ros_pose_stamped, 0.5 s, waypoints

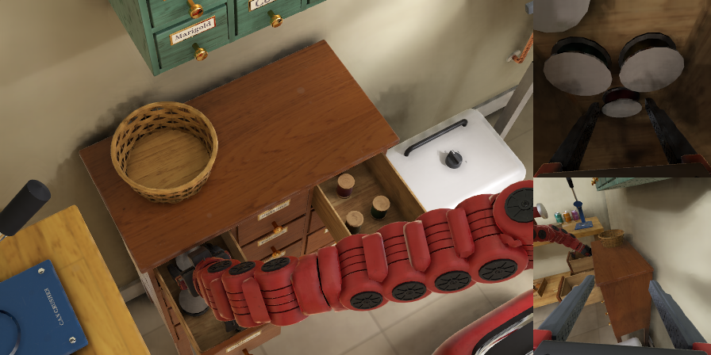R 587 -25 998, 23 93 -29, 93 -30 -20, 80. L 544 643 695, 61 3 -79, -4 100 0, 67. Camera 67 773 1932, 40 -24 -89, -49 -87 1
right_pose: {position: {x: 0.5866, y: -0.0251, z: 0.9983}, orientation: {x: -0.682, y: -0.425, z: -0.427, w: 0.414}}
right_gripper: {position: 0.0800}
left_pose: {position: {x: 0.5443, y: 0.6429, z: 0.6954}, orientation: {x: -0.016, y: 0.947, z: 0.008, w: 0.322}}
left_gripper: {position: 0.0666}

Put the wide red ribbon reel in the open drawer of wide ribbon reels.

right_pose: {position: {x: 0.5871, y: -0.0246, z: 0.9988}, orientation: {x: -0.682, y: -0.426, z: -0.427, w: 0.414}}
left_pose: {position: {x: 0.4641, y: 0.6439, z: 0.8087}, orientation: {x: -0.031, y: 0.947, z: 0.007, w: 0.320}}
